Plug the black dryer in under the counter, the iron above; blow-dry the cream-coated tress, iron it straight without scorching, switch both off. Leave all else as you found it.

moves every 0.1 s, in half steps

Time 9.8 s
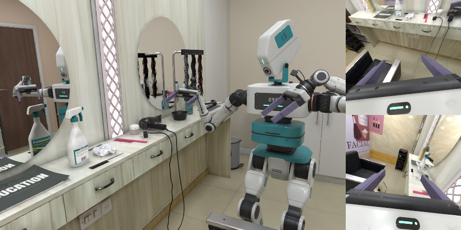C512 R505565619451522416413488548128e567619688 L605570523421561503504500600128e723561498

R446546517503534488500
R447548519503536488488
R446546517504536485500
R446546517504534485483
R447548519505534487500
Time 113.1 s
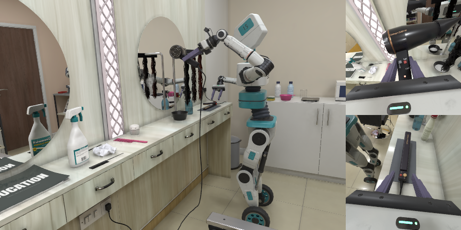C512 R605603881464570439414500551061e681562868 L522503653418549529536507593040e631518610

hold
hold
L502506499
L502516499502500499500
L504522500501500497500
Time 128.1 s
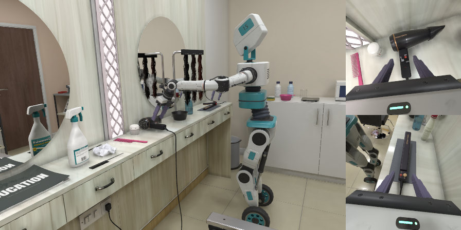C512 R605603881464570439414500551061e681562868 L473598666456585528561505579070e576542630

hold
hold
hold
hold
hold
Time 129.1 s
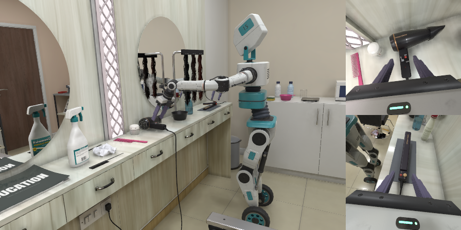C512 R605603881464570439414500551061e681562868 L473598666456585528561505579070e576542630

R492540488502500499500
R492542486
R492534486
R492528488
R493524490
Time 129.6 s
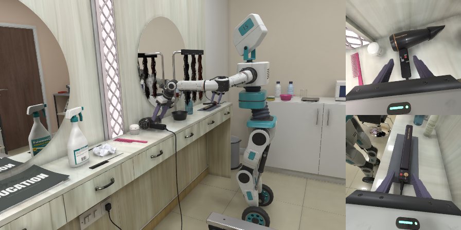C512 R603613878464571439414500551061e681566866 L473598666456585528561505579070e576542630

R495514494
hold
hold
R500498500500500500460
R500500500500500500460
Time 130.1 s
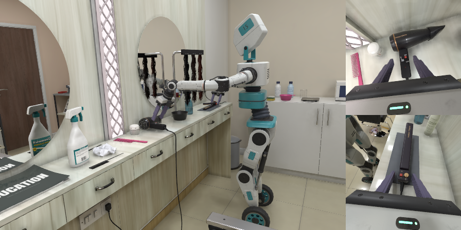C512 R603615877464571439414500551061e681567866 L473598666456585528561505579070e576542630

R500500500500500500460
R500500500500500500460
R500500500500500500463
hold
R500498500
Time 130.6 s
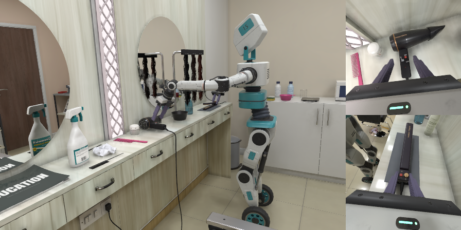C512 R603615877464571439414500551034e681567866 L473598666456585528561505579070e576542630

R500494500
R502484499
R505468498
R508452494
R510446493
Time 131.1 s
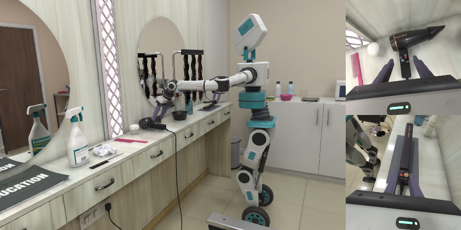C512 R604609876465572440414500551034e684565867 L473598666456585528561505579070e576542630

R508450494
R505468496
hold
hold
R499498498496500502500
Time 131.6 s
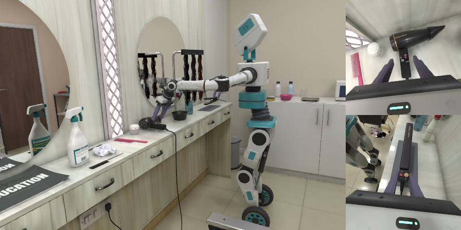C512 R605602876465572440414500551034e686562868 L473598666456585528561505579070e576542630

hold
R500498500497500503500 B499500500
B492500500
R500498500 B480500500
L504496498500500500500 B466500500
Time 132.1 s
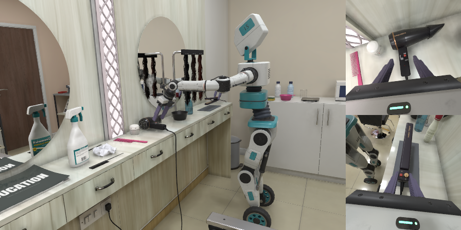C512 R608603874464571439414500551034e689562866 L476599665456586528561505579070e579542628

B454500500
B445500500
B441500500
B440500500
B443500501
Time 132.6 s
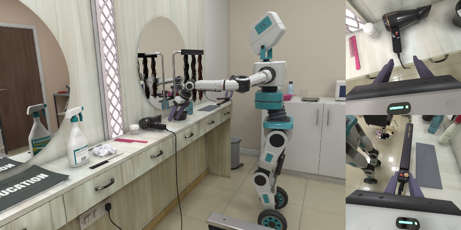C512 R635602862464571439414499551034e716562854 L503598652456585528561505579070e606542616

L500502500 B449500501
B458500500
B470500500
B485500500
hold
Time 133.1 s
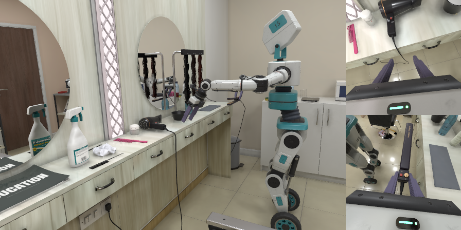C512 R654602853464571440414499551034e734562845 L522597643456585528560505580070e624542607

hold
hold
hold
hold
hold
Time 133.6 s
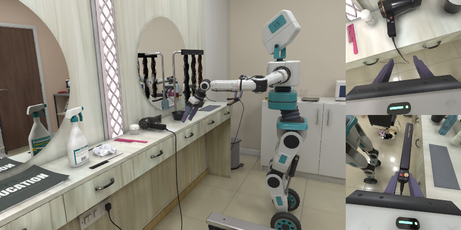C512 R653602854464571439414500551034e734562845 L521598644456585528560505580070e624542608

hold
hold
hold
R500498500
hold
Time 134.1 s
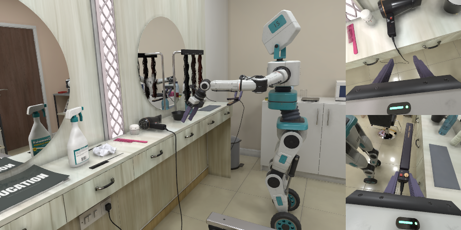C512 R653602854464571439414500551034e734562845 L521598644456585528560505580070e624542607

hold
hold
hold
hold
hold
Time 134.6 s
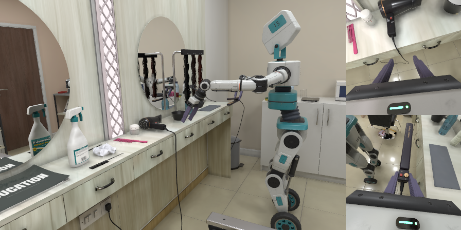C512 R653602854464571439414500551034e734562845 L521598644456585528560505580070e624542607

hold
hold
hold
R485466472489512496500 L518460516506500499500
R470432443478522490500 L537418534513500501500
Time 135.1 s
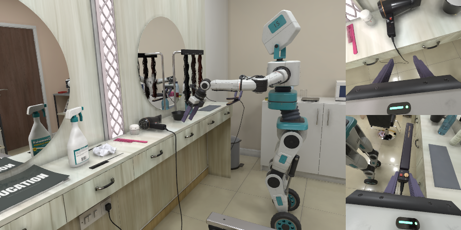C512 R651600851463570439416502554034e735562845 L522595645456585529561504580070e625541606

R468418433475524489500 L547400536518502501500
R466418434474524490500 L545402537517502499500
R464420435474526490500 L544404540516502497500
R463420436475526489500 L545402541517502499500
R464420435475526489500 L546402539517502499500
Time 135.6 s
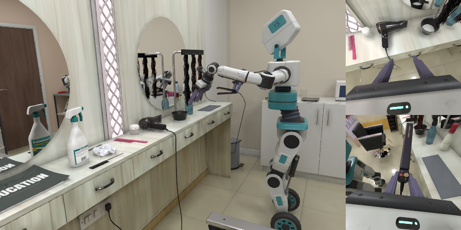C512 R642579833455562436433525570034e737559846 L535568656456579542561492579070e631536601

R464418435474524490500 L544404540517502499500
R465420437474524492500 L543404538517500499500
R463420437474526492500 L544402540515500500500
R463420436474526490500 L544404544515500500500
R462420434474524490500 L542410549513496501500
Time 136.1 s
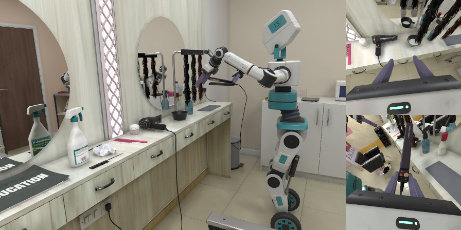C512 R633558816446554436457548577034e735556847 L547541667456572554561480577070e632533600

R462422429474520490500 L540416555509490500500
R461424428472518491500 L540420561504486500500
R460426426470516491500 L537426569501482502500e460476538
R461430421468514492500 L535434574498478501500
R461434417468510492500 L535442579494472501500
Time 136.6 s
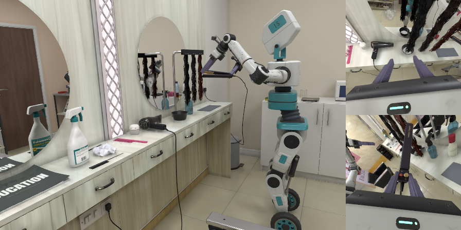C512 R623538795441545433477570568034e721554848 L557520684447570548549479584070e622528609

R460438415467508495500 L532450582492468501500
R460442415465504496500 L531454585490466502500
R461444412464502494500 L532454587490464502500e464414601
R460444410466502493500 L532454587490464502500e489392599
R462444410466502493500 L533454584488464503500e510384601
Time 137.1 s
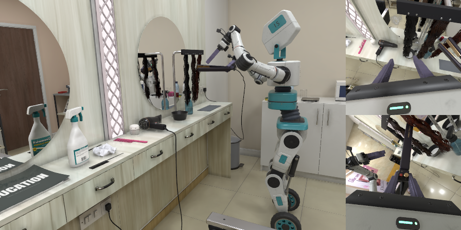C512 R612523771441530425488589545034e703553844 L565507708435573522519488597070e610507636

R462444410464500494500 L535456583487466501500e526386609
R460446410465500496500e430506465 L536454585489466500500e545390616
R459446413465502496500e431504463 L534454586490466502500e562400625
R459444413464502494500e434498459 L532456578490468502500e573418625
R459444413464502494500e435494457 L521472548495480502500e551454580
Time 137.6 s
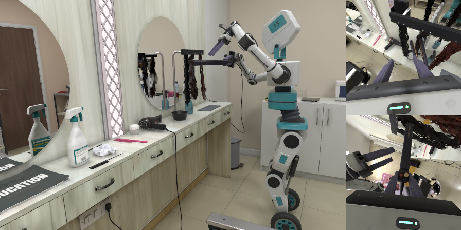C512 R602509746442510419497599515034e684552835 L574495730432573491486500599070e623479669

R462448419467500495500e441494456 L507492516
R476468445479500498500e462496469
Re488504488
R500496504
hold
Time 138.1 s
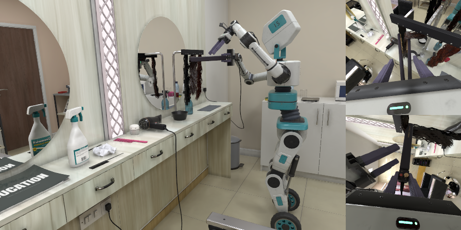C512 R597502735442500418501600500034e676551829 L575494732432572489483500599070e626477672

hold
L499500498
R497498499
R498496501
hold
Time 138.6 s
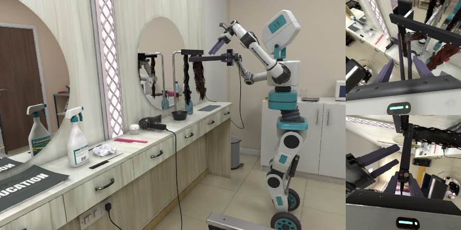C512 R596502735442500418501600500034e676551829 L575494732432572489483500599070e626477672

hold
hold
R500498500
hold
hold
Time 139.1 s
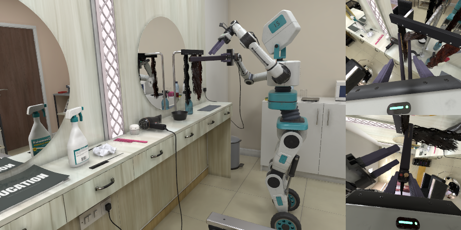C512 R596502735442500418501600500034e676551829 L575494732432572489483500599070e626477672

hold
hold
hold
R501498497500500504500
hold
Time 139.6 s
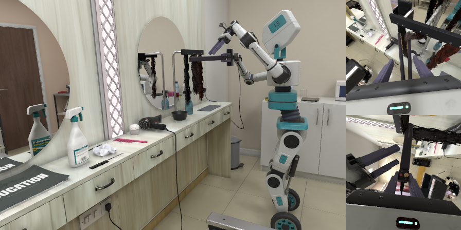C512 R596502735442500418501600500034e676551829 L575494732432572489483500599070e626477672

hold
hold
hold
hold
hold
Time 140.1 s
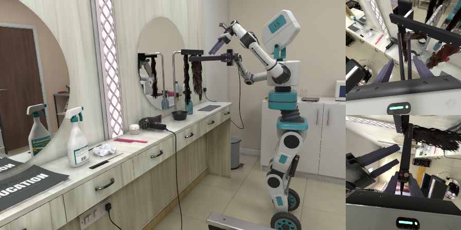C512 R596502734442500418500600500034e676552829 L575494732432572489483500599070e626477672

hold
hold
hold
hold
hold
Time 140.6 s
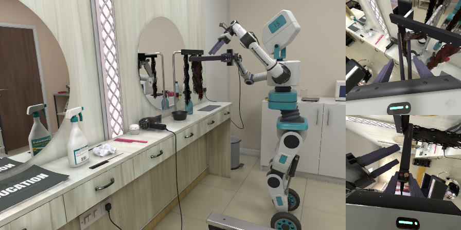C512 R596502734442500418500600500034e676551829 L575494732432572489483500599070e626477672

hold
hold
hold
hold
hold
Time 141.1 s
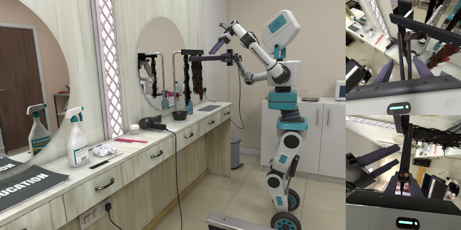C512 R596502734442500418500600500034e676551829 L575494732432572489483500599070e626477672

hold
hold
hold
hold
hold
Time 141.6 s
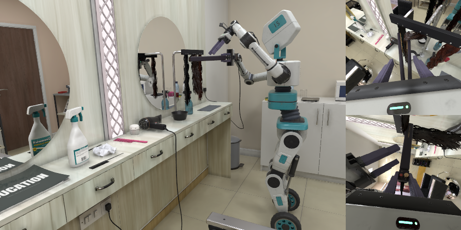C512 R596502734442500418500600500034e676551829 L575494732432572489483500599070e626477672

hold
hold
hold
hold
hold
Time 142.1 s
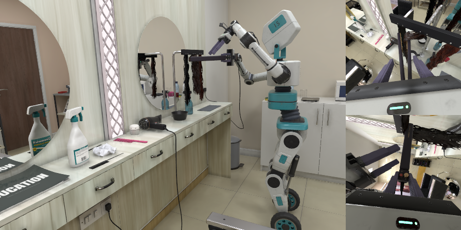C512 R596502734442500418500600500034e676551829 L575494732432572489483500599070e626477672

hold
hold
hold
hold
hold
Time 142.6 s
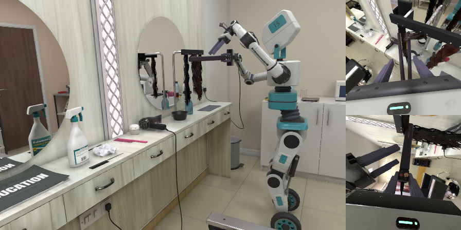C512 R596502734442500418500600500034e676551829 L575494732432572489483500599070e626477672

hold
hold
hold
hold
hold
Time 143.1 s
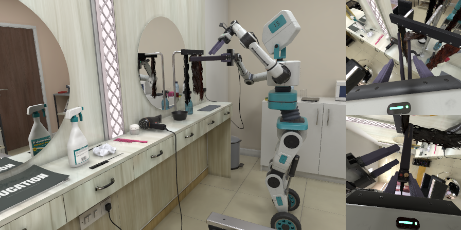C512 R596502734442500418500600500034e676551829 L575494732432572489483500599070e626477672

hold
hold
hold
hold
hold
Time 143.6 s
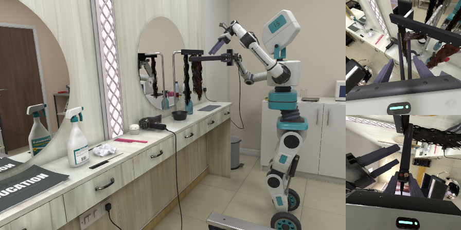C512 R596502734442500418500600500034e676551829 L575494732432572489483500599070e626477672

hold
hold
hold
hold
hold
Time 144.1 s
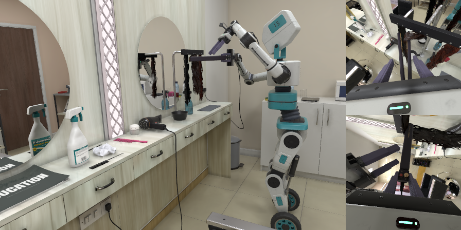C512 R596502734442500418500600500034e676551829 L575494732432572489483500599070e626477672

hold
hold
hold
R525506506
R550514513
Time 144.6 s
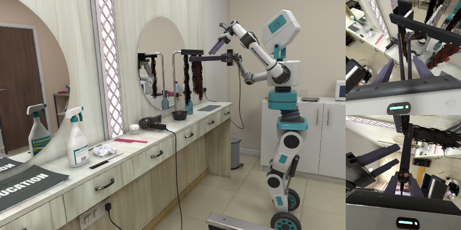C512 R598503735442500418500600500034e677552830 L575494732432572489483500599070e626477672

R562514516
R565512513
R566512510
R568512511
R571512512
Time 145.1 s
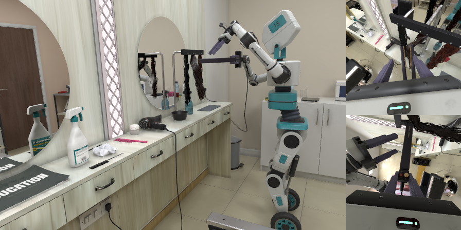C512 R616507739442500419500600500034e691556838 L575494732432572489483500599070e626477672

R565508513
R540504506
hold
hold
hold
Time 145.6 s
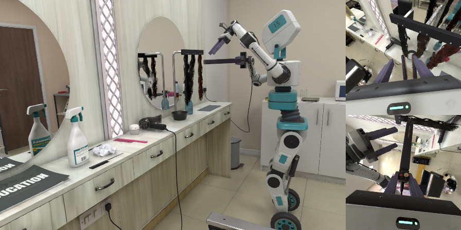C512 R625508741442500418500600500034e698557842 L575494732432572489483500599070e626477672

hold
hold
R501498502
R502496504
hold
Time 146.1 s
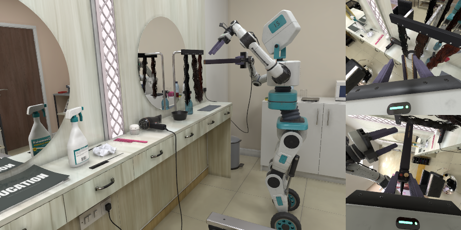C512 R625508741442500418500600500034e699557842 L575494732432572489483500599070e626477672

hold
hold
hold
R502498499
hold
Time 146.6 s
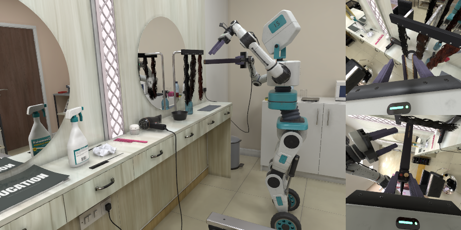C512 R625508741442500418500600500034e699557842 L575494732432572489483500599070e626477672

hold
hold
hold
hold
hold
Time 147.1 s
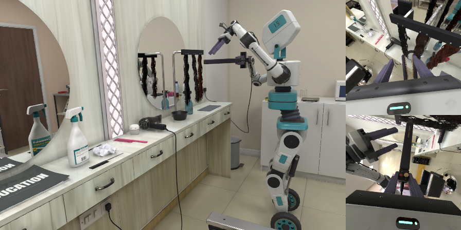C512 R625508741442500418500600500034e699557842 L575494732432572489483500599070e626477672

hold
hold
hold
hold
hold
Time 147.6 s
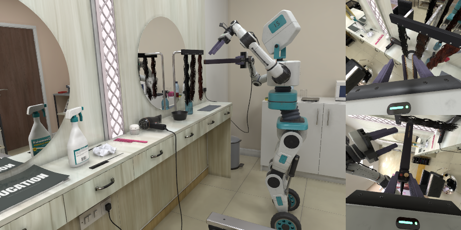C512 R625508741442500418500600500034e699557842 L575494732432572489483500599070e626477672

hold
hold
hold
hold
hold
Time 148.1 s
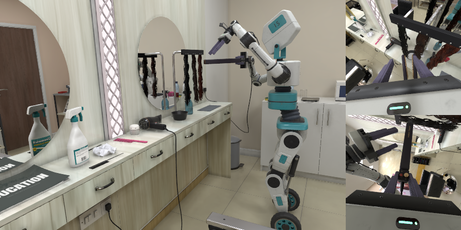C512 R625508741442500418500600500034e699557842 L575494732432572489483500599070e626477672

hold
hold
hold
hold
hold
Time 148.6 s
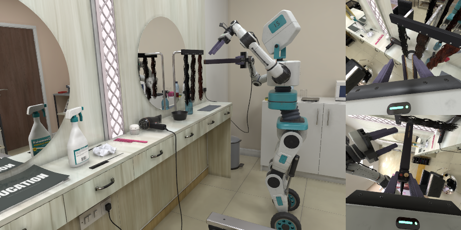C512 R625508741442500418500600500034e699557842 L575494732432572489483500599070e626477672

hold
hold
hold
hold
hold
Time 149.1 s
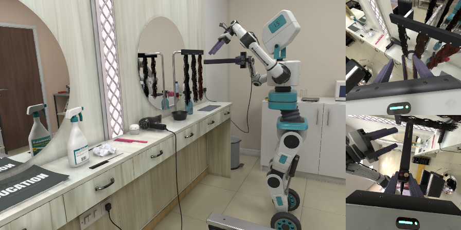C512 R625508741442500418500600500034e699557842 L575494732432572489483500599070e626477672

hold
hold
hold
hold
hold
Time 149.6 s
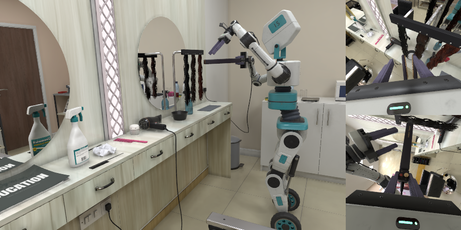C512 R625508741442500418500600500034e699557842 L575494732432572489483500599070e626477672

hold
hold
hold
hold
hold
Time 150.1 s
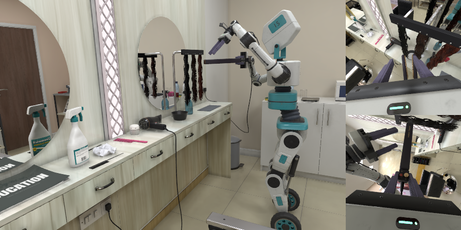C512 R625508741442500418500600500034e699557842 L575494732432572489483500599070e626477672

hold
hold
hold
hold
hold
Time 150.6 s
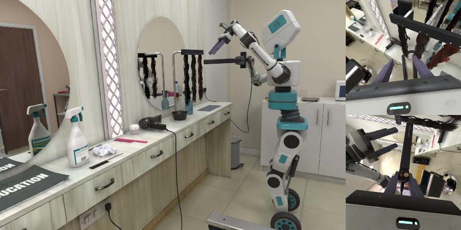C512 R625508741442500418500600500034e699557842 L575494732432572489483500599070e626477672

hold
hold
hold
hold
hold
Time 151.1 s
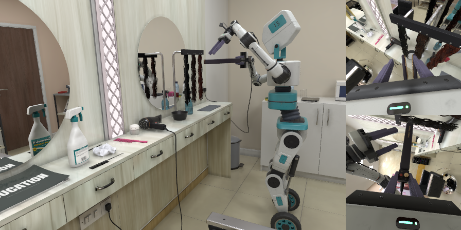C512 R625508741442500418500600500034e699557842 L575494732432572489483500599070e626477672

R473494494
R448490490
R438488488
R440488487499502503500
R443484490
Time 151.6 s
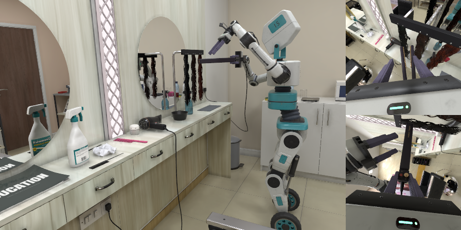C512 R613506739442500418500600500034e688556837 L575494732432572489483500599070e626477672

R446484491
R453486492
R460486494 L497502499
R464484494 L488514499e499500494
R469486494 L478526499e501498488
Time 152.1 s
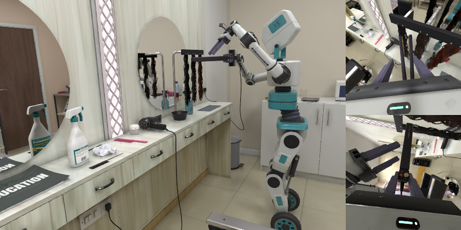C512 R600502737442500418500600500034e679553831 L574495732432572489483500599070e625477671

R479492496 L471532498e501498488
L471534500e498500490
L471538500e490506493
R497500503 L471532498
R483498501 L465520496
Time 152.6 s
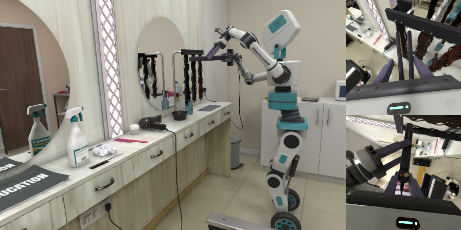C512 R597501736443500418500600500034e677552829 L566504732432572489484499599070e624478669

R465498500 L460506494498500501500
R458498499 L456500495
R456498500 L457500497
R456498500 L457500497
R458496499 L459500496
